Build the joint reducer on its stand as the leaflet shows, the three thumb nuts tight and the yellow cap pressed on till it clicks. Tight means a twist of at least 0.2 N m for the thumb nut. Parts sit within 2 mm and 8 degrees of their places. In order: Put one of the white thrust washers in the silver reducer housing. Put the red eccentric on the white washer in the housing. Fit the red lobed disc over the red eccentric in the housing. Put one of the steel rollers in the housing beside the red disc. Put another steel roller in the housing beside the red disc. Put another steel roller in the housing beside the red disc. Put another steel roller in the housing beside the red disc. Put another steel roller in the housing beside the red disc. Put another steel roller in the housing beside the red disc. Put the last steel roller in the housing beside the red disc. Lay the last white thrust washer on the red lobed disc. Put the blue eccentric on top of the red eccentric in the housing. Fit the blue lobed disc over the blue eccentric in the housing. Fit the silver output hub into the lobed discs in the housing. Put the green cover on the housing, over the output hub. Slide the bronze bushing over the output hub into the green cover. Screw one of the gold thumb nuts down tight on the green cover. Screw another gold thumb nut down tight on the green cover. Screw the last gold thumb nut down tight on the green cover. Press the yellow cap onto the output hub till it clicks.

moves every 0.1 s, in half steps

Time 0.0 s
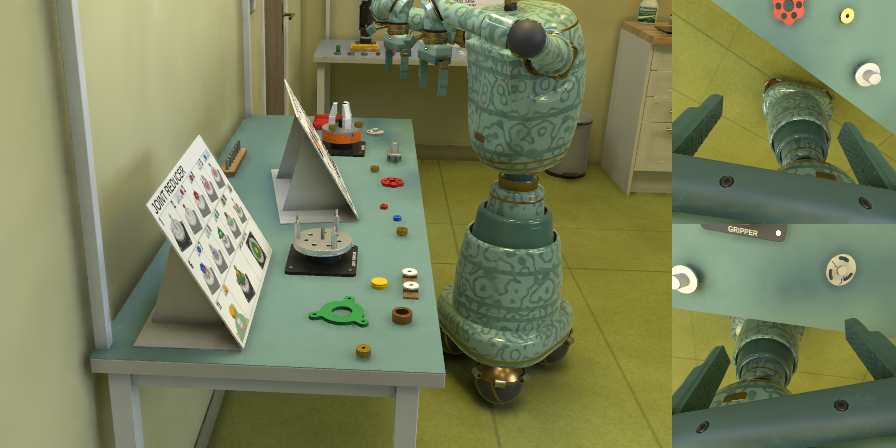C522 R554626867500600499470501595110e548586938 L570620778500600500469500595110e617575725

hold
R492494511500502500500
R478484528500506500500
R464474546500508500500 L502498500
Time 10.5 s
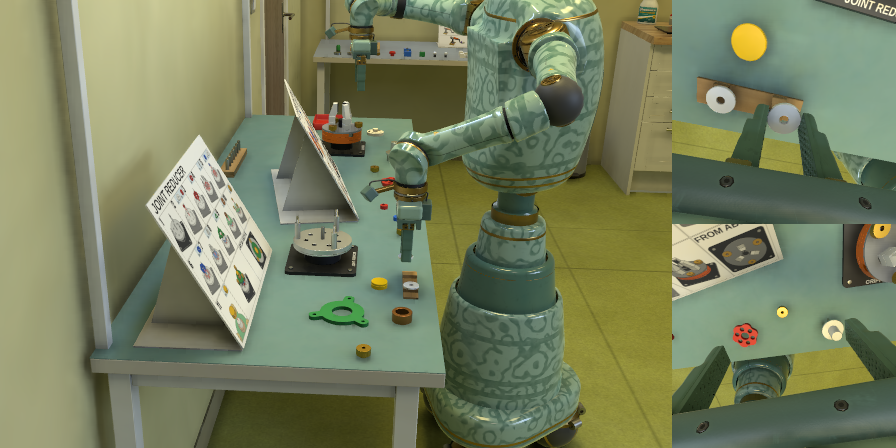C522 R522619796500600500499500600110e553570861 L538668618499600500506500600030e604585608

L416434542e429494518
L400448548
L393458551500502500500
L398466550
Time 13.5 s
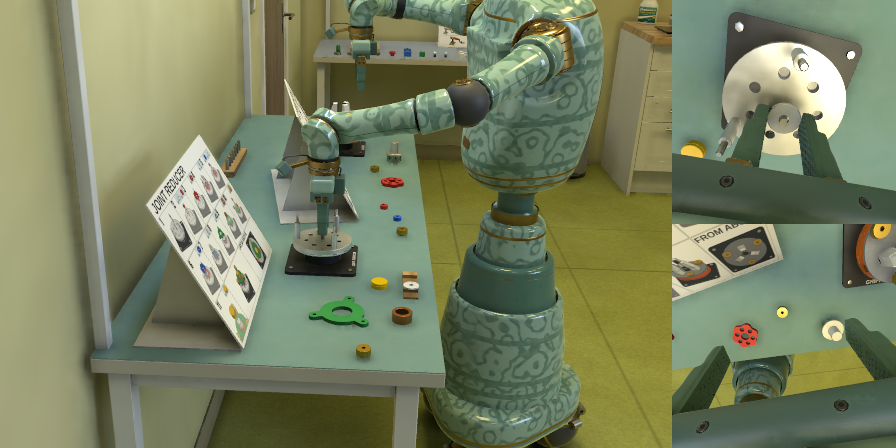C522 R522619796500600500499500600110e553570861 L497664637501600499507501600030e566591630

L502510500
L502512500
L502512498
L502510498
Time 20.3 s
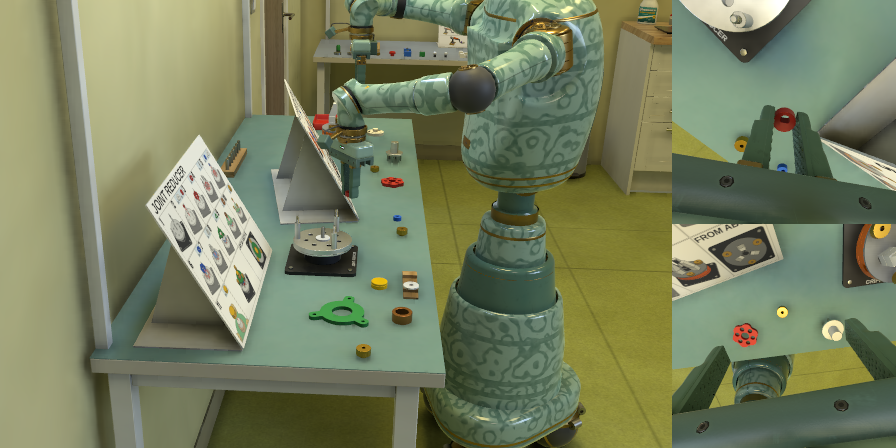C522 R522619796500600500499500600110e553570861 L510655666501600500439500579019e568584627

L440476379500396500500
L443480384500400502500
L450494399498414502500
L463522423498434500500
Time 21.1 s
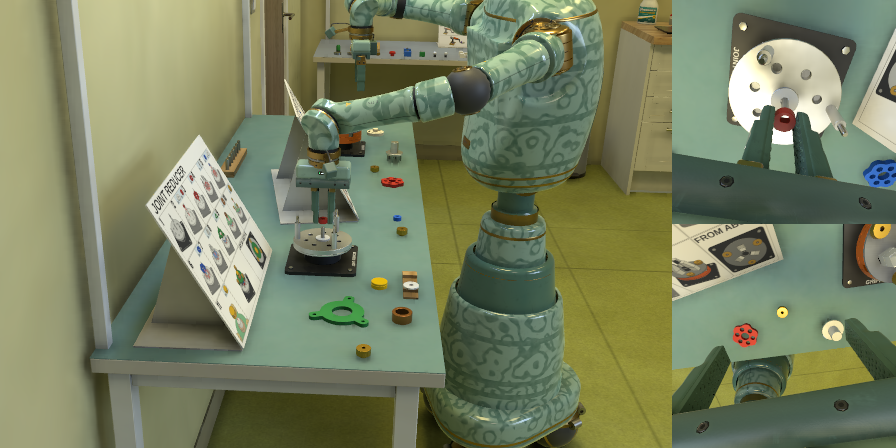C522 R522619796500600500499500600110e553570861 L497660638500600499400500508019e566585628

hold
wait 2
L500500502
L499504504
L499508504502502500500
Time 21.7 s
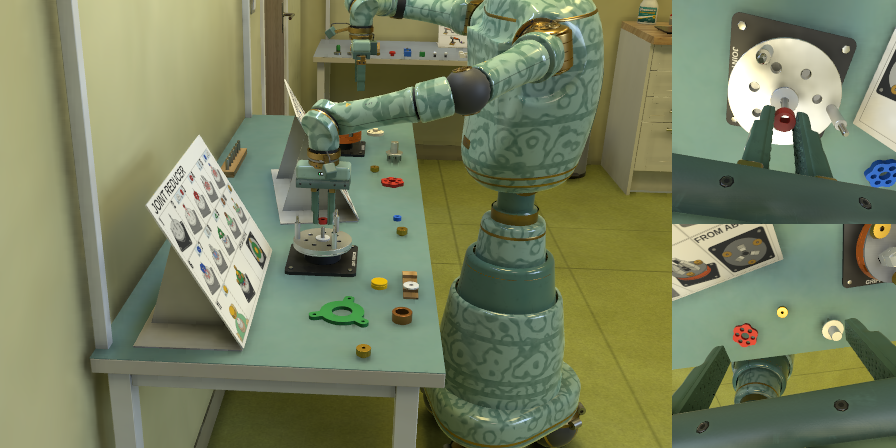C522 R522619796500600500499500600110e553570861 L497660638500600499400500509019e566585629

L499508504
L500506502
L502504500
L502504500
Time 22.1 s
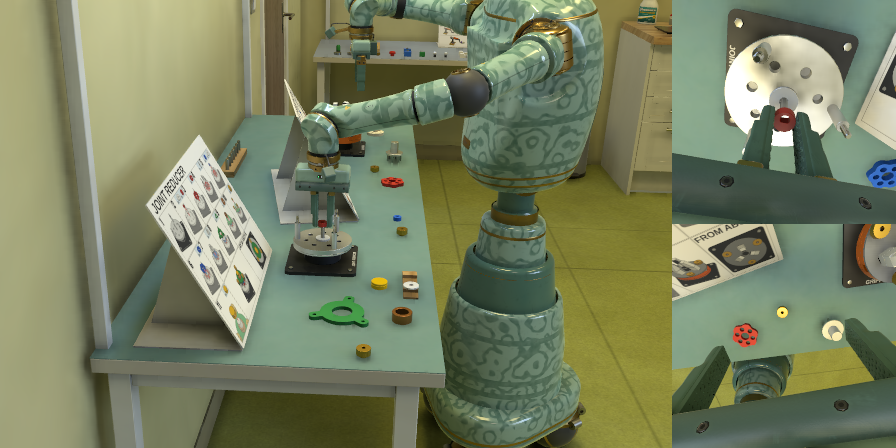C522 R522619796500600500499500600110e553570861 L497662639500600500400500510019e565586629

L500504500
L500506500
L502510500
L502514500
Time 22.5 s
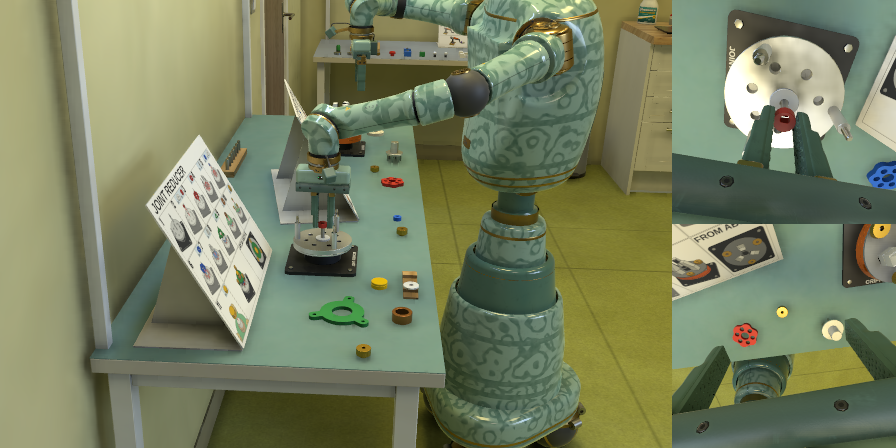C522 R522619796500600500499500600110e553570861 L497662638500600500400500510019e565587629

L500518502
L500512502
L500508502
L500510502
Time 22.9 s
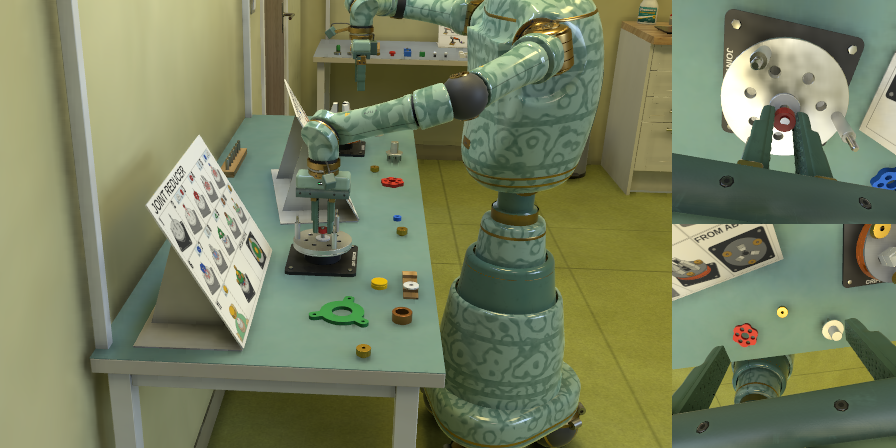C522 R522619796500600500499500600110e553570861 L497665638500600500400500510019e565588630

L500512502
L500512502
L500508502
hold
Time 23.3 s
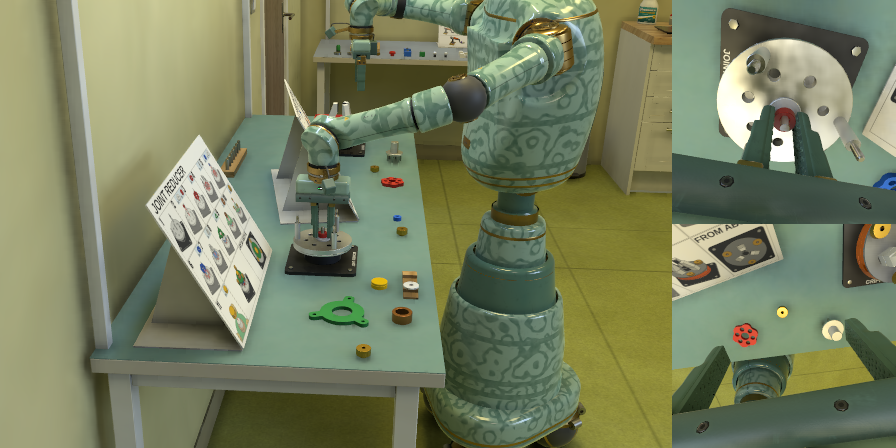C522 R522619796500600500499500600110e553570861 L497668638500600500400500510019e565589631

hold
L500500502500500500510
L500500502500500500506
hold
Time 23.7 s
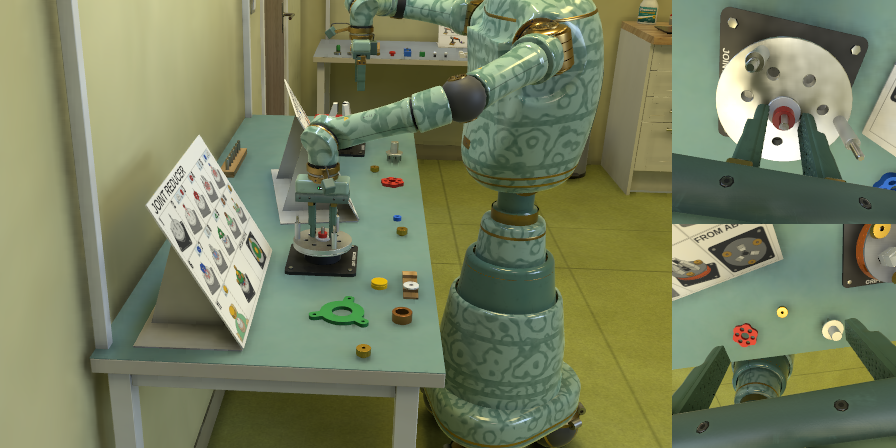C522 R522619796500600500499500600110e553570861 L496668639500600500400500510026e564589631

L502500500
hold
hold
L500496500
L500482500
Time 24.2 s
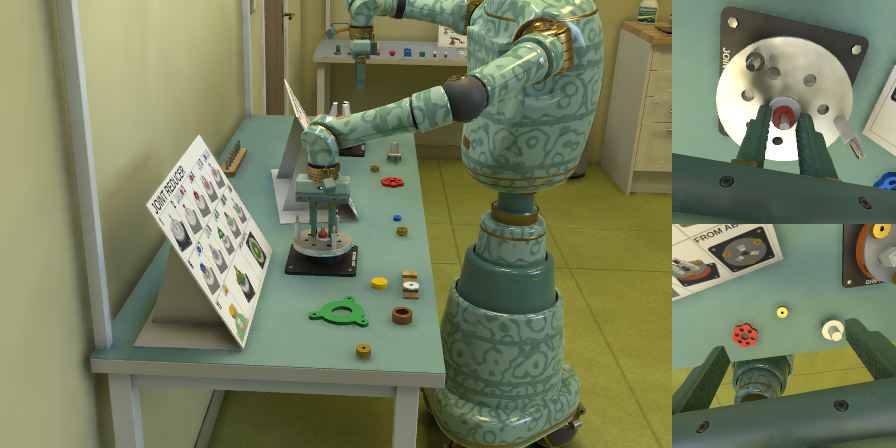C522 R522619796500600500499500600110e553570861 L497668639500600500400500510025e565589631

L500464500
L502452498
L502450498
L500460500
